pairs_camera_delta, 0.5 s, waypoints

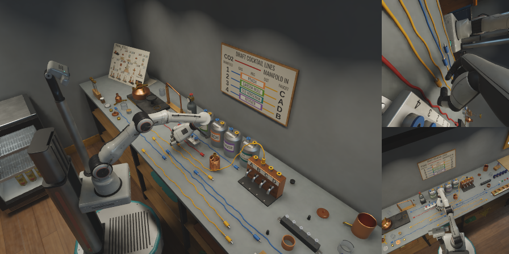R -96 104 1841, -32 33 89, -80 40 -44, 13, tips 25 42 154, 25 92 156, 9 62 104, -14 57 93, -31 55 84. Base. Camera 2029, -6 -79 -61

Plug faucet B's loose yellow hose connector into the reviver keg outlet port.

position x=+2 y=+28 z=+20 rotation rx=+2.8 ry=-1.2 rz=+1.4 grip=+3 thumb thumb_x=+0 thumb_y=-3 thumb_z=+1 index index_x=+0 index_y=+1 index_z=+1 middle middle_x=-1 middle_y=+0 middle_z=+1 ring ring_x=+0 ring_y=+0 ring_z=+1 little little_x=+1 little_y=+0 little_z=+1 | base forward=+0 left=+0 turn_left=+0.0
